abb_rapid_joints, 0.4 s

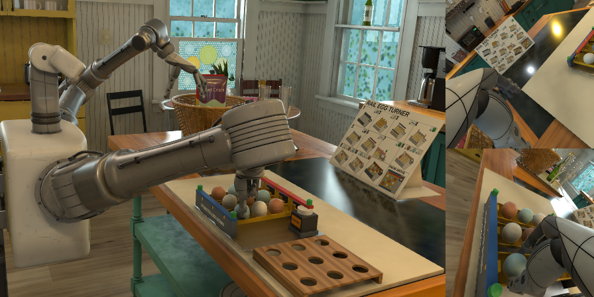R joints 109 75 -105 137 83 -33 29, 519 -115 72, 0 0 -100, 50 87 0, 25, tips 14 21 134, 16 77 136, 7 48 68, -11 47 60. L joints 68 88 -22 117 100 -90 31, 543 360 296, 0 0 -100, -94 34 0, 104, tips 9 10 133, 25 -112 135, 6 -113 135, -11 -113 131. Torso joints 570. Base. Camera -71 -1136 561, 44 86 -27, 89 -44 4
T_ROB_R: MoveAbsJ [108.9,74.5,-104.5,136.8,83.0,-32.6,29.4], vmax, fine, tool0;
T_ROB_R: g_MoveTo 25.3;
T_ROB_R: Set_thumb [13.7,21.0,134.3];
T_ROB_R: Set_index [16.2,76.7,135.8];
T_ROB_R: Set_middle [6.8,48.3,67.8];
T_ROB_R: Set_ring [-10.7,46.7,60.4];
T_ROB_L: MoveAbsJ [68.3,88.2,-21.9,116.8,99.9,-90.1,31.5], vmax, fine, tool0;
T_ROB_L: g_MoveTo 103.7;
T_ROB_L: Set_thumb [8.8,10.0,133.1];
T_ROB_L: Set_index [24.9,-112.4,134.9];
T_ROB_L: Set_middle [6.5,-112.6,135.3];
T_ROB_L: Set_ring [-11.3,-113.2,131.3];
Set_torso [570.4];
Set_base [0.0,0.0,0.0];

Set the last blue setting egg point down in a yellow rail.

T_ROB_R: MoveAbsJ [108.9,74.5,-104.5,136.8,83.1,-32.5,29.4], vmax, fine, tool0;
T_ROB_R: g_MoveTo 31.3;
T_ROB_R: Set_thumb [12.6,15.4,134.3];
T_ROB_R: Set_index [16.2,82.4,135.7];
T_ROB_R: Set_middle [6.8,47.6,68.3];
T_ROB_R: Set_ring [-10.6,46.1,60.6];
